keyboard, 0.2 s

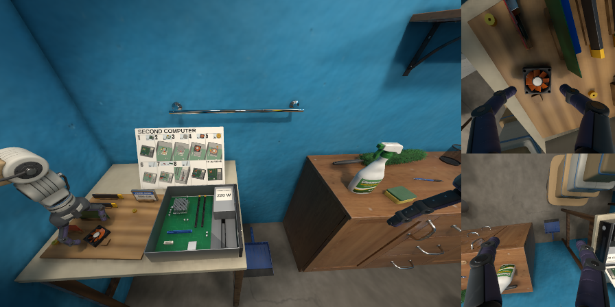R 393 283 150, 0 100 0, -99 0 11, 126, tips 0 -74 146, 0 74 147. L -497 545 273, 0 100 0, 39 0 92, 73, tips 0 45 146, 0 -45 146. Base. Camera 1393, 0 61 80, 100 0 0

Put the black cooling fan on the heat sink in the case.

L> f15 s1
